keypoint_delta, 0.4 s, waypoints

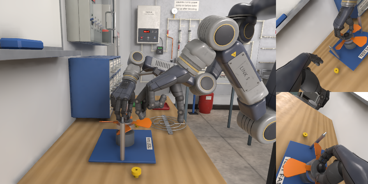R -41 243 688, 0 100 1, -41 1 -91, 31, tips 15 24 124, 23 70 125, 6 70 125, -10 41 63, -22 40 57. L 64 162 474, 0 100 0, 96 0 -27, 84, tips 15 3 124, 24 -97 126, 7 -96 125, -10 -40 66, -21 -39 59. Base. Camera 359, 0 21 98, 100 -2 0

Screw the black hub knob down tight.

R498500503479500496526499501t501501500i500496500m501493500r500499503l501499502 L500500500504500498495500501i500500500m500500500r500500500l499500500 B500500500
